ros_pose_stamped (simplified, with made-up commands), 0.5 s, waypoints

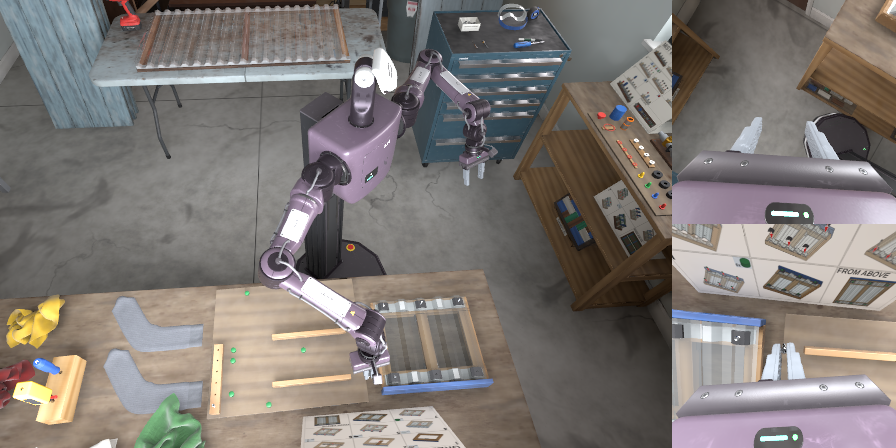R 497 -469 128, 17 -12 -98, -56 -83 0, 8. L 356 386 204, 35 -11 -93, -34 -94 -1, 62. Base. Camera 621 -800 1404, -37 44 -82, 76 65 2
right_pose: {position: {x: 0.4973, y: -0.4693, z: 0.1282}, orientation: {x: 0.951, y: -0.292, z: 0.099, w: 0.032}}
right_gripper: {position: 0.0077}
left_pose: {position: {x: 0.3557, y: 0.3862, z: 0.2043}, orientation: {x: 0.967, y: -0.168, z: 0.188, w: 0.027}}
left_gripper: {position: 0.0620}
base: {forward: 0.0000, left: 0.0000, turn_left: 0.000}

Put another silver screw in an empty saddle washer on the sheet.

right_pose: {position: {x: 0.6306, y: -0.3340, z: 0.1280}, orientation: {x: 0.982, y: -0.155, z: 0.104, w: 0.017}}
right_gripper: {position: 0.0000}
left_pose: {position: {x: 0.3558, y: 0.3870, z: 0.2038}, orientation: {x: 0.967, y: -0.168, z: 0.188, w: 0.026}}
base: {forward: 0.0001, left: 0.0000, turn_left: 0.000}
